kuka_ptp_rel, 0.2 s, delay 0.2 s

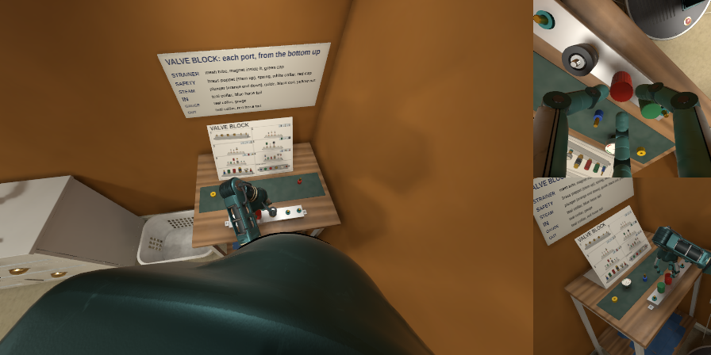R joints -42 7 107 -44 -111 -103, 368 167 110, 0 0 -100, -61 79 0, 39, tips 0 -28 152, 24 14 152, -23 14 152. Torso joints 812. Base. Head 20 57. Camera 96 23 844, 51 18 -84, 34 -94 0

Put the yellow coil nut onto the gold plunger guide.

PTP_REL {A1 -4.27, A2 4.44, A3 -6.11, A4 2.04, A5 5.49, A6 -3.81}
GRIP(39.3)
